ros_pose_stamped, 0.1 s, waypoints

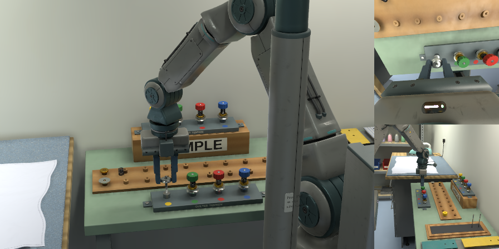R 477 228 69, 0 0 -100, -9 -100 0, 28. Base. Camera -845 465 791, 90 -20 -40, -22 -97 -2
pose: {position: {x: 0.4768, y: 0.2277, z: 0.0689}, orientation: {x: -0.999, y: 0.043, z: 0.001, w: 0.002}}
gripper: {position: 0.0278}
base: {forward: 0.0000, left: 0.0000, turn_left: 0.000}

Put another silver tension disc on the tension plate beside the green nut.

pose: {position: {x: 0.4771, y: 0.2276, z: 0.0346}, orientation: {x: -0.999, y: 0.039, z: 0.003, w: 0.005}}
gripper: {position: 0.0178}
base: {forward: -0.0001, left: 0.0000, turn_left: 0.000}
